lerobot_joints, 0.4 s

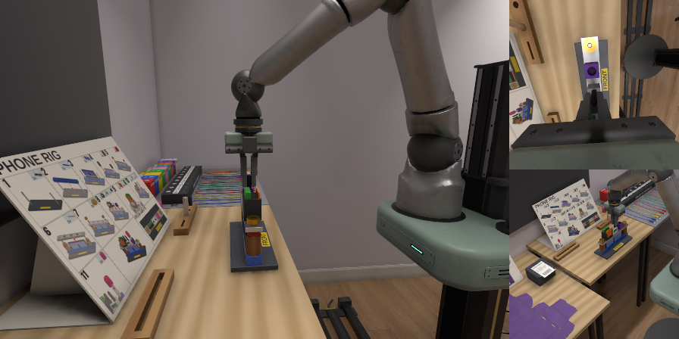R joints -29 22 -37 110 17 53 73, 501 -16 962, 0 0 -100, -100 0 0, 10. Torso joints 485. Base. Camera 548 654 1129, -9 -98 -20, -100 9 -1
{"j1.pos": -28.8, "j2.pos": 22.4, "j3.pos": -37.4, "j4.pos": 110.3, "j5.pos": 16.8, "j6.pos": 52.6, "j7.pos": 73.4, "grip.pos": 10, "t1.pos": 484.6, "forward.pos": 0.0, "left.pos": 0.0, "turn_left.pos": 0.0}

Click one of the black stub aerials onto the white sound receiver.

{"j1.pos": -28.6, "j2.pos": 22.7, "j3.pos": -37.2, "j4.pos": 110.5, "j5.pos": 17.1, "j6.pos": 52.2, "j7.pos": 73.2, "grip.pos": 0, "t1.pos": 485.0, "forward.pos": 0.0, "left.pos": 0.1, "turn_left.pos": 0.0}
